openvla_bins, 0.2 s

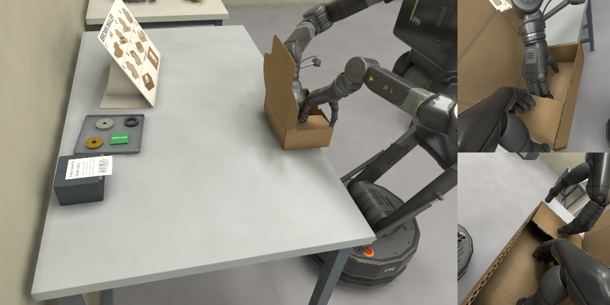R 229 -118 1282, -5 77 64, 21 63 -74, 78, tips 15 0 124, 21 93 125, 5 94 125, -13 94 121, -28 95 107. L 284 -104 1151, 4 79 61, 86 28 -42, 70, tips 15 -4 124, 21 -90 125, 4 -88 125, -13 -90 121, -27 -91 109. Base. Camera 1551, 4 -76 -65

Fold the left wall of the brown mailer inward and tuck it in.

128 128 128 128 128 128 169 128 128 128 128 128 128 126 128 128 128 128 128 128 128 128 123 133 126 133 161 165 178 128 128 128 128 128 128 128 129 128 128 129 128 128 130 128 128 128 128
